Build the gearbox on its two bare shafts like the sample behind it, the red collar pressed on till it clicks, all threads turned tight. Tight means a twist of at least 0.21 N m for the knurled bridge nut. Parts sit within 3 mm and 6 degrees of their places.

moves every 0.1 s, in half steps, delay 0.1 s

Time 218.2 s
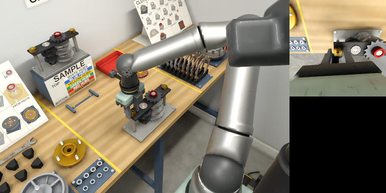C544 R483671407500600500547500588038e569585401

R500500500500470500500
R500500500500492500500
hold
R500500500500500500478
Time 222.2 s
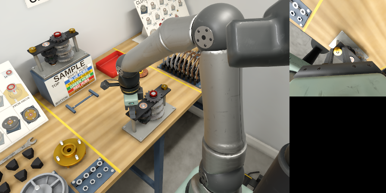C544 R483672407500600500511500599027e533557357

R500502500500560500500
R500502500500520500500
hold
hold
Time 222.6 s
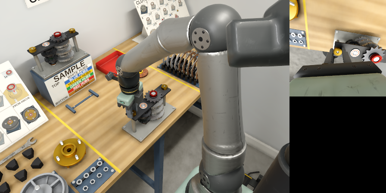C544 R483672407500600500546500589027e532556357

R500502500500500500511
hold
hold
hold
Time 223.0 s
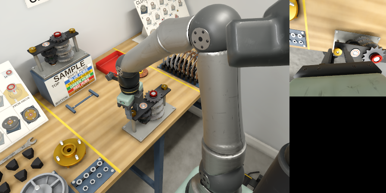C544 R483672407500600500546500589038e532557357

R500500500500492500500
R500500500500456500500
R500500500500418500500
R500500500500402500500e511500509
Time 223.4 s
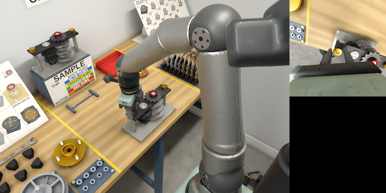C544 R483672407500600500515500599038e533557357

R500500500500398500500
R502500499500398500500
R500500500500400500500
R500500500500400500500
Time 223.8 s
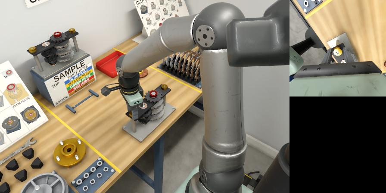C544 R483672407500600500441500581038e535557359

R500500500500398500500
R500500500500398500500e515502514
R500500500500398500500
R501500502500400500500
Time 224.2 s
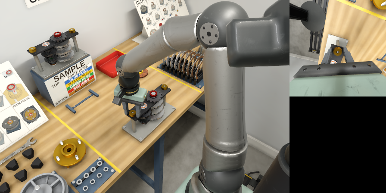C544 R483672407500600500401500515038e538557361

R500500500499400498500
R500500500499400498500
R500500500500398500500
R499500498500398500500e520506517
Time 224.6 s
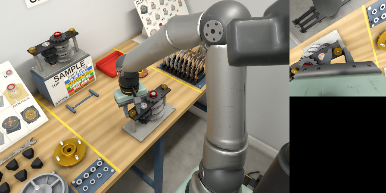C544 R483672407500600500419500441038e540558364

R500500500500400500500
R501500502500400500500
R500500500500398500500
R500500500500398500500e525510526
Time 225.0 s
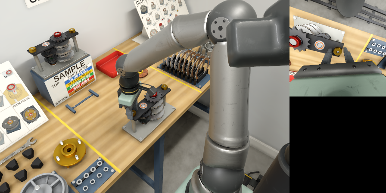C544 R483672407500600500485500401038e544559368

R500500500500400500500
R500500500500400500500
R500500500500400500500
R500500500500400500500e533522540
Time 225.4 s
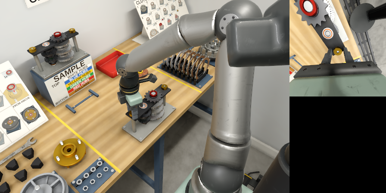C544 R483672407500600500559500419038e550562374

R500502500499398498500
R500502500500398500500
R500500500500400500500
R502500499500400500500
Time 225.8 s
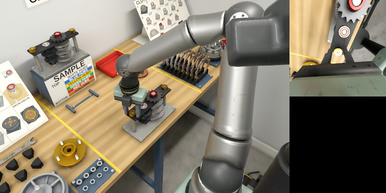C544 R483672407500600500599500484038e558568384

R500500500500400500500
R500500500500400500500e534548550
R500500500500400500500
R500500500500400500500
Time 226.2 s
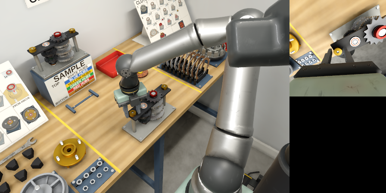C544 R483672407500600500581500558038e565578395

R500500500500402500500
R500502500500420500500
R500502500500444500500
R499500498499470498500
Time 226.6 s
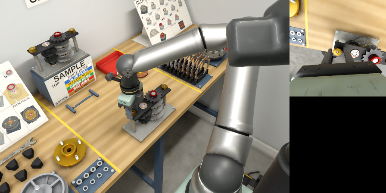C544 R483672407500600500533500594038e569586402

hold
hold
R500500500500500500478
hold
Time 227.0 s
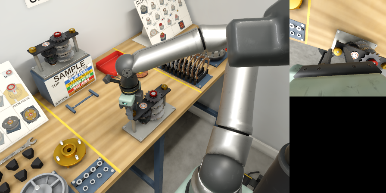C544 R483672407500600500529500596027e569587402

R500500500
hold
R500500500500508500500
R500500500500546500500
R500500500500584500500
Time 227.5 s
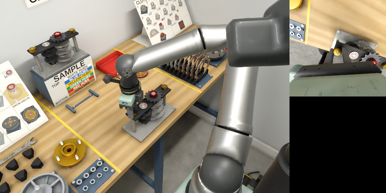C544 R483672407500600500536500593027e568585401

R500500500500600500500
R500500500500604500500
R500500500500604500500e475456457
R500500500500604500500
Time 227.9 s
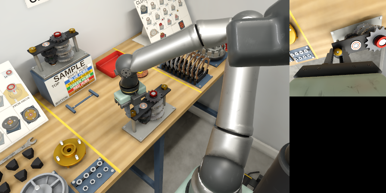C544 R483672407500600500591500542027e563574391

R500500500500604500500
R500500500502604499500
R500500500502604499500
R500500500500606500500e466472458
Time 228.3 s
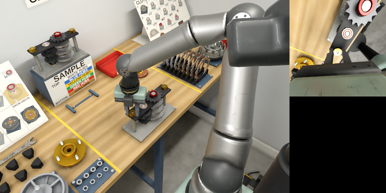C544 R483672407500600500593500464027e555565380

R500500500500604500500
R498500501502604499500
R498500501502604499500
R498500501500604500500
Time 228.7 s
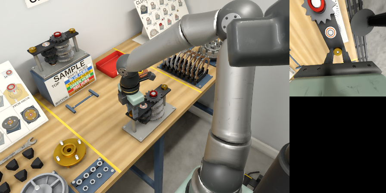C544 R483672407500600500537500407027e547560371

R498500501500604500500e478490475
R498500501500604500500
R498500501500604500500
R498500501500604500500
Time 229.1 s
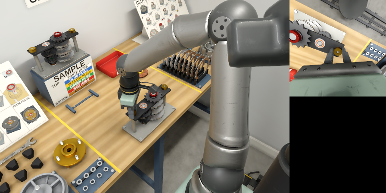C544 R483672407500600500459500409027e542558366

R498500501502604499500
R498502501500604500500e486498489
R498502501500604500500
R498502501500604500500
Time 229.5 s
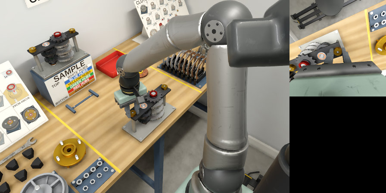C544 R483672407500600500406500467027e538557362

R498502501500604500500
R499502502500604500500
R501502502500604500500
R501502502500604500500e493500498
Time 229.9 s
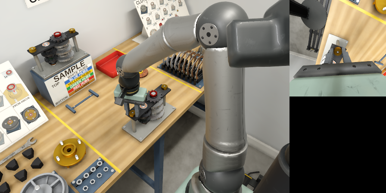C544 R483672407500600500411500545027e536557360

R500502500500604500500
R500502500500604500500
R500502500500604500500
R500502500500604500500
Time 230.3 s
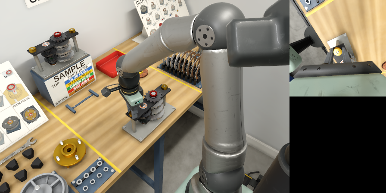C544 R483672407500600500471500596027e534557358

R500502500500604500500
R500502500500598500500
R500502500500560500500
R500502500500520500500
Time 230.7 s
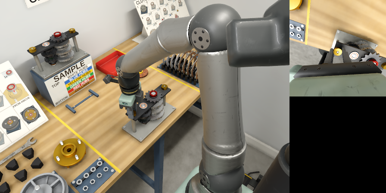C544 R483672407500600500543500590027e532556357

hold
hold
R500502500500498500511
hold
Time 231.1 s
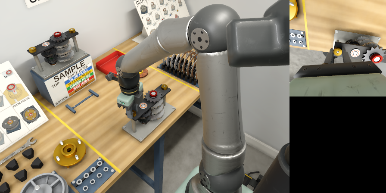C544 R483672407500600500546500589029e532556357

hold
R500500500
R500498500500494500500
R500500500500458500500
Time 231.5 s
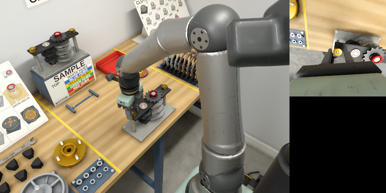C544 R483672407500600500544500590038e532556357

R500500500500418500500e512502511
R500500500500400500500
R501500502500398500500
R499500498500400500500
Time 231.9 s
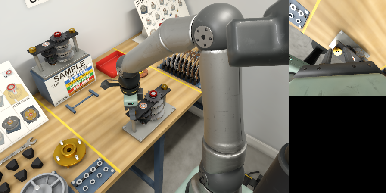C544 R483672407500600500476500597038e534557359

R500500500500400500500
R500500500500398500500
R500500500499398498500
R500500500499398498500e512502513
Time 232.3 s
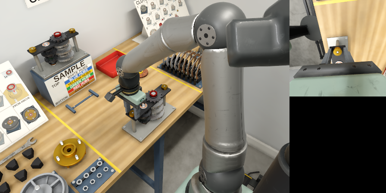C544 R483672407500600500414500552038e536557360

R500500500500400500500
R500500500498400501500
R500500500500398500500
R500500500500398500500
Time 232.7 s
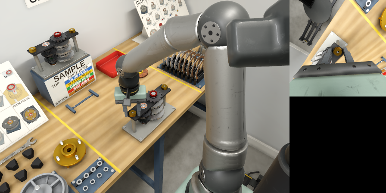C544 R483672407500600500403500476038e538557362

R500500500500398500500e518504518
R500500500500398500500
R501500502500400500500
R500500500500400500500
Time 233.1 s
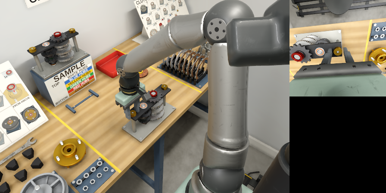C544 R483672407500600500448500415038e542558366

R500500500500400500500e521510523
R500500500500400500500
R500500500500398500500
R500502500500398500500
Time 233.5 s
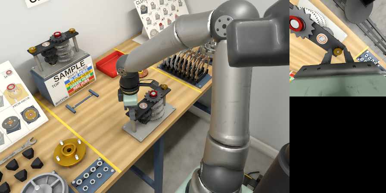C544 R483672407500600500524500403038e547560371

R500502500500400500500e529518535
R500500500500400500500
R500500500500400500500
R500500500500400500500e536528543
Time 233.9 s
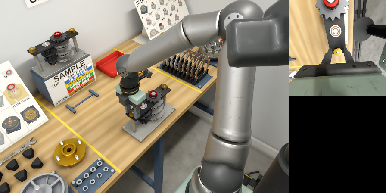C544 R483672407500600500585500447038e554565379

R500500500500398500500
R500500500500398500500
R500500500500400500500
R500500500500400500500
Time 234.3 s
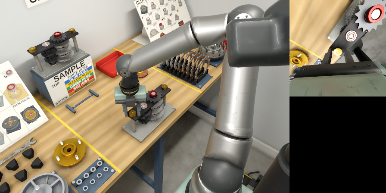C544 R483672407500600500597500523038e561573389

R500500500500400500500
R500502500500400500500e529550548
R500502500500402500500
R500500500500420500500
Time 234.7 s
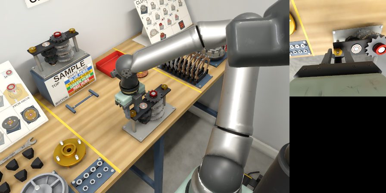C544 R483672407500600500553500585038e567583399

R500500500500444500500
R500500500500470500500
hold
hold
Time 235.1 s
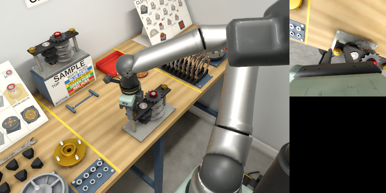C544 R483672407500600500529500596038e569587402

R500500500500500500478
hold
hold
hold
R500500500500508500500
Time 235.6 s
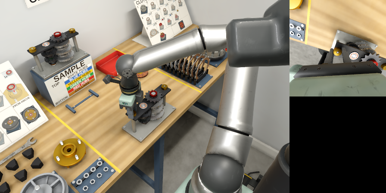C544 R483672407500600500529500596026e569587402

R500500500500546500500
R500500500500584500500
R500500500500602500500
R500500500500604500500
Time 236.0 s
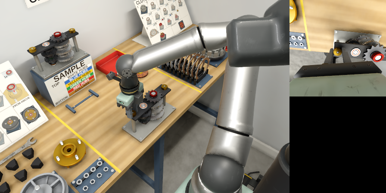C544 R483672407500600500567500574026e565579396

R500500500500604500500e473458458
R499500498500604500500
R499500498500604500500
R499500498500604500500
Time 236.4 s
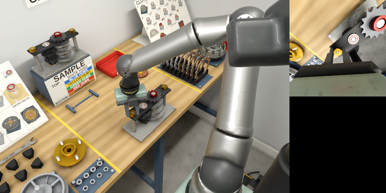C544 R483672407500600500600500503026e559569386

R499500498500604500500
R499502498500604500500
R499502498500604500500e466478462
R498502499500604500500
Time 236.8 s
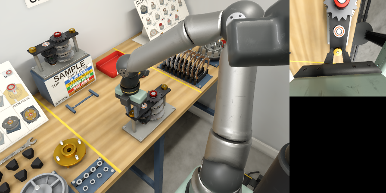C544 R483672407500600500571500430026e551563376

R498502499500604500500
R498502499500604500500
R498502501500604500500
R498502501500604500500e478492482
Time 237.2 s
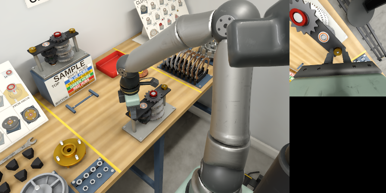C544 R483672407500600500498500400026e544559368

R498502501500604500500
R498502501500604500500
R498502501500604500500
R498502501500604500500
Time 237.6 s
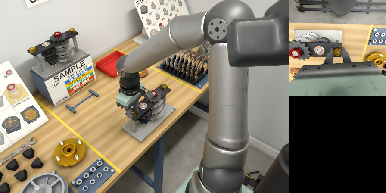C544 R483672407500600500426500432026e540558364

R499502502500604500500e489500493
R499502502500604500500
R499502502500604500500
R499502502500604500500
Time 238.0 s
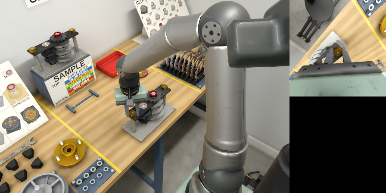C544 R483672407500600500400500506026e537557361

R499502502500604500500
R501502502500604500500
R501502502500604500500
R501502502500606500500
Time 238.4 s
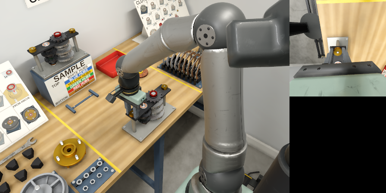C544 R483672407500600500435500576026e534557359

R501502502500604500500e496500499
R501502502500604500500
R500502500500606500500
R500502500500600500500
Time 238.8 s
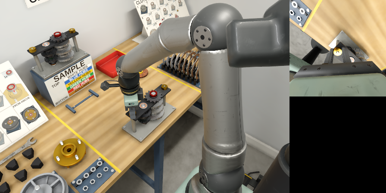C544 R483672407500600500510500600027e533557358

R502502499500562500500
R500500500500522500500
hold
hold
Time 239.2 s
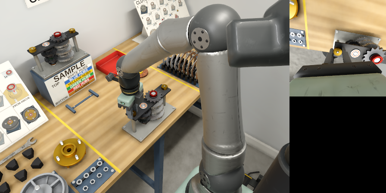C544 R483672407500600500546500589026e532557357

R500500500500502500511
hold
hold
hold
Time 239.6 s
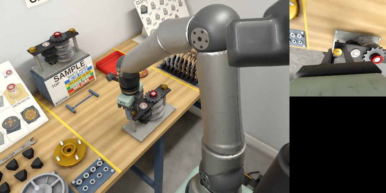C544 R483672407500600500546500589037e532557357

R500498500
R504488499
R509474502500498500500
R520464511500494500500
R530462524500492500500
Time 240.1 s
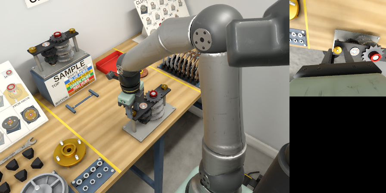C544 R484668407500600500545500589037e534555354

R545472545500488500500
R556484562500484500500
R562490573499480498500
R562494575499478498500
